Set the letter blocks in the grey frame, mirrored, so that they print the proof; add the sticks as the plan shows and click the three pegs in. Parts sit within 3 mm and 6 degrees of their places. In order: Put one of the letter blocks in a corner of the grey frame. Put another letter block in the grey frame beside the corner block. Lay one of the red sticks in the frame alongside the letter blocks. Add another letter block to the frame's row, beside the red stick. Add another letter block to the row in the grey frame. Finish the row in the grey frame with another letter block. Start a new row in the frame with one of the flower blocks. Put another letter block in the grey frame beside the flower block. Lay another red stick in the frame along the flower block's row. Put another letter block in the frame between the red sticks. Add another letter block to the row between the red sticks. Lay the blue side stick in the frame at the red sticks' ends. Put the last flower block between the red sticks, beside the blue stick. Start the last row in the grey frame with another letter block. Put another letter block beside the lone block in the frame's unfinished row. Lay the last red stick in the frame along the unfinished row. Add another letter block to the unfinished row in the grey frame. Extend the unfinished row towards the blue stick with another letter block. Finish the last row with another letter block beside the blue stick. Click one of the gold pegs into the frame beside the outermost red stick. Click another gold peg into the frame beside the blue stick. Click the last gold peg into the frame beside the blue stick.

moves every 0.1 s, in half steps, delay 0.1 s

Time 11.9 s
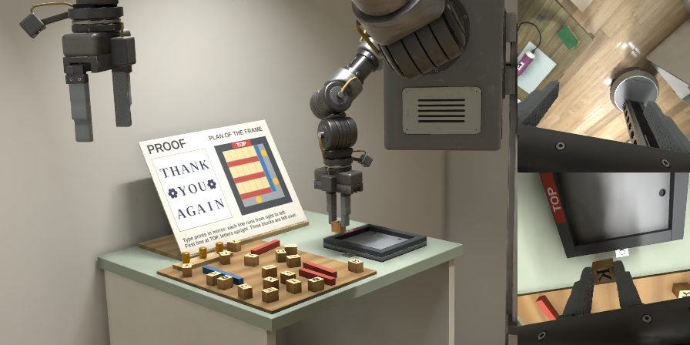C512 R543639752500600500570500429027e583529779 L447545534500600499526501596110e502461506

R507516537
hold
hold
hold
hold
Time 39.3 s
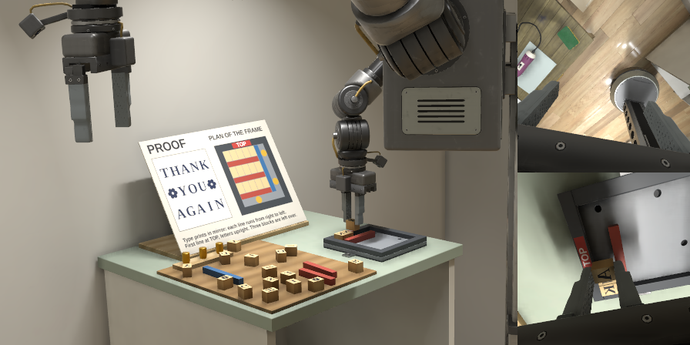C512 R552644765500600500568500426027e593529779 L447545534500600499526501596110e502461506

R502512500
R500512500
R500512500e490500501
R500512500
R498510500
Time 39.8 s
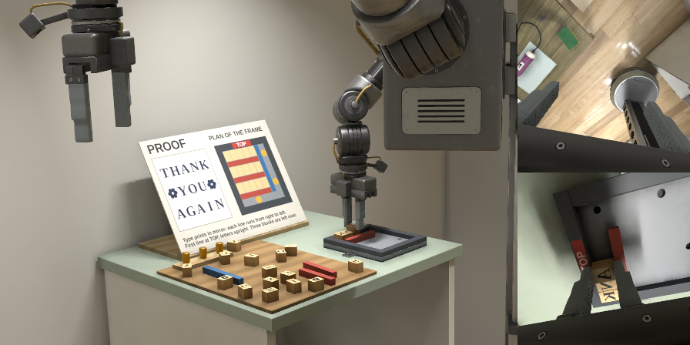C512 R553647765500600500568500426027e591530779 L447545534500600499526501596110e502461506

R500512500
R500510500
R500506500
R498502500
R496500499
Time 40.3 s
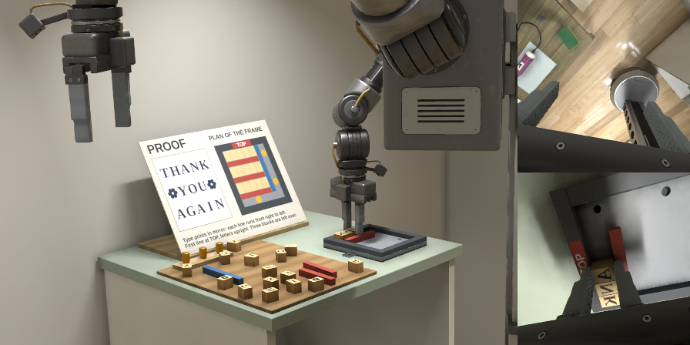C512 R552649765500600500568500426027e590531779 L447545534500600499526501596110e502461506

hold
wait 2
R500500500500500500510
R500500500500500500504
hold
hold
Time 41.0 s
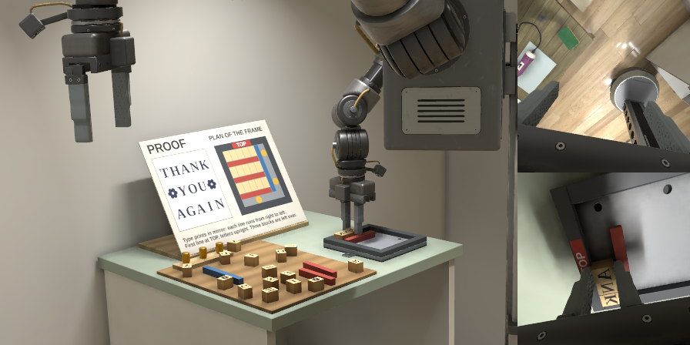C512 R552649765500600500568500426031e590531779 L447545534500600499526501596110e502461506

R500492500
R500472500
R495456491500504500500
R485448472500514500500
R473458446500526500507
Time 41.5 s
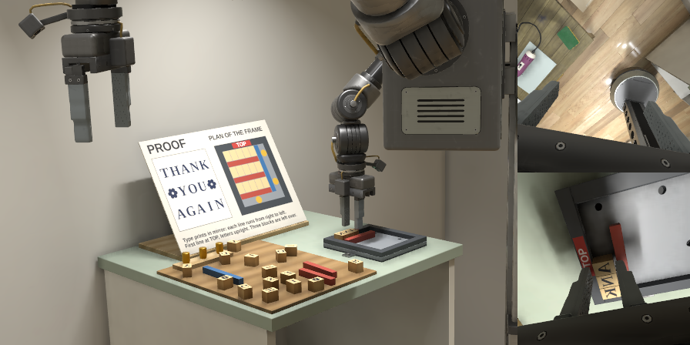C512 R551643764500600500566500425031e592529779 L447545534500600499526501596110e502461506

R459478424500538500500
R450494405498546500500e418516496
R443500394498554500500
R440500387498558500500
R442500386498558500500
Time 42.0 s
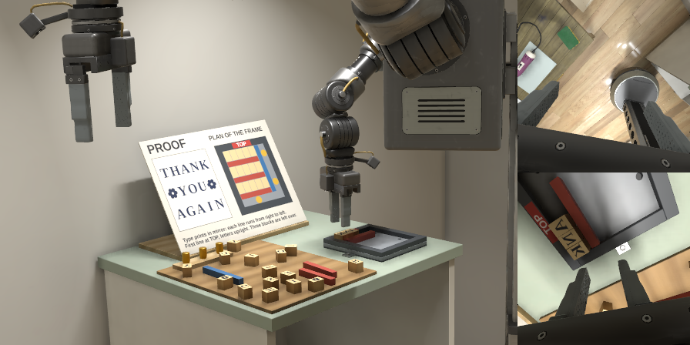C512 R540639743500600500534500406038e573533777 L447545534500600499526501596110e502461506

R440500383500558500500
R440500383500558500500e362530446
R440500385498558500500e365524434
R440500385498560500500
R440500385498560498500
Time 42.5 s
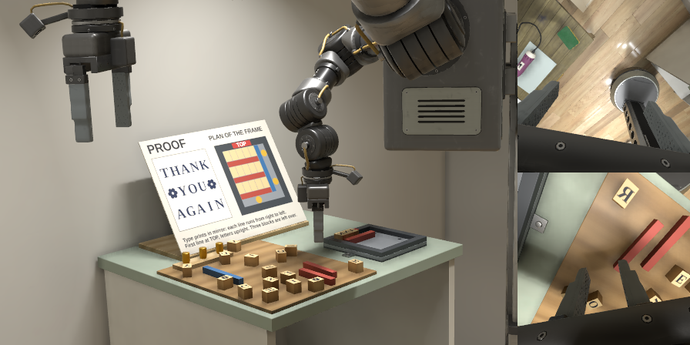C512 R525639714499600500485500401038e540540763 L447545534500600499526501596110e502461506

R440500385500560498500
R440498387500558500500
R442500384500558500500
R444502388500558500500e415506394
R445506394500554500500e421494391
